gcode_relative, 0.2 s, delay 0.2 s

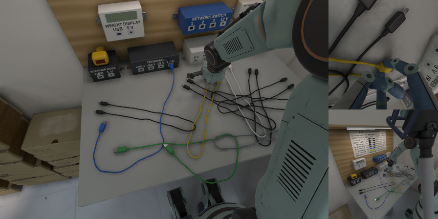R 486 -131 863, 36 -25 -90, 74 -50 44, 21, tips 0 28 102, 13 2 145, -13 1 145. Base. Head -15 56. Camera 55 192 1371, 54 -14 -83, -26 -97 0

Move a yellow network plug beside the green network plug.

G91 G1 X-0.7 Y1.2 Z11.4 A0.0 B0.0 C0.0 S5.5
